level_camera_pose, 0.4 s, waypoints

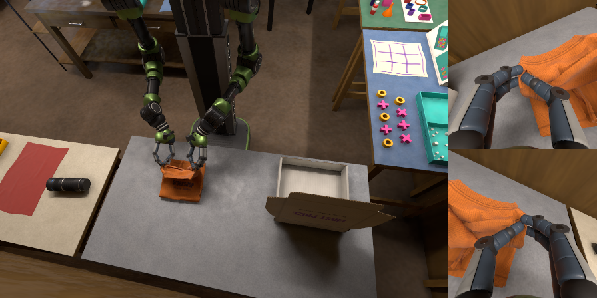R -365 998 480, -10 40 -91, -91 -40 -7, 0, tips 0 -6 143, 12 6 144, -12 9 146. L -218 999 457, -18 40 -90, -85 40 35, 0, tips 0 6 143, 12 -7 146, -12 -9 146. Base. Camera 1943, -8 88 47, 100 9 0
R409750370490540409409460493000t500500500i500500500m500500500 L445750364482540410415540535000t500500500i500500500m500500500 B500500500

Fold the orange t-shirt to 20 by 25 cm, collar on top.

R410759379487520403411455503000t500507497i500495498m500492497 L447759373482520404414545525000t500492497i500507497m500509496
